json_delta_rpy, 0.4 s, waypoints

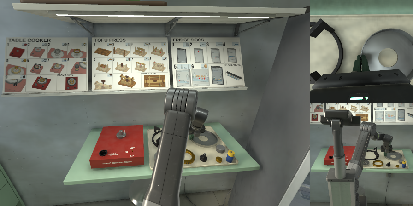R 675 -314 23, 34 3 -94, 9 -100 0, 2. Base. Head -5 24. Camera -76 -10 619, 91 -8 -41, -9 -100 0

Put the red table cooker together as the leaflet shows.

{"arm": {"position": {"x": -0.5, "y": 5.1, "z": 19.7}, "rotation": {"roll": 0.0, "pitch": -0.1, "yaw": 0.0}, "grip": 0.00}}
